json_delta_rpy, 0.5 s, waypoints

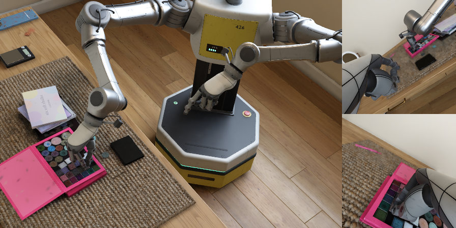R 795 -427 37, 16 10 -98, 74 -66 6, 0, tips 16 38 135, 18 54 135, 7 47 75, -11 44 67. L 595 -61 184, 12 -12 -99, -71 68 -17, 0, tips 27 -85 102, 31 -119 131, 6 -44 71, -10 -41 63. Camera 1711 -99 1319, -68 -4 -73, -14 99 8

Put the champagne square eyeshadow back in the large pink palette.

{"right": {"position": {"x": 0.0, "y": 0.0, "z": 0.1}, "grip": 0.04, "thumb": {"thumb_x": 0.1, "thumb_y": -1.6, "thumb_z": -0.2}, "index": {"index_x": -1.5, "index_y": 12.5, "index_z": 1.4}, "middle": {"middle_x": 0.0, "middle_y": 0.0, "middle_z": 4.7}, "ring": {"ring_x": 0.0, "ring_y": -1.0, "ring_z": 4.2}}, "left": {"position": {"x": 0.0, "y": 0.2, "z": 0.0}, "rotation": {"roll": -0.2, "pitch": -0.2, "yaw": -0.2}, "thumb": {"thumb_x": 0.1, "thumb_y": 0.3, "thumb_z": 0.2}, "index": {"index_x": 0.1, "index_y": 0.0, "index_z": 0.0}, "middle": {"middle_x": 0.2, "middle_y": 0.1, "middle_z": -1.2}, "ring": {"ring_x": 0.0, "ring_y": 0.0, "ring_z": -0.1}}}
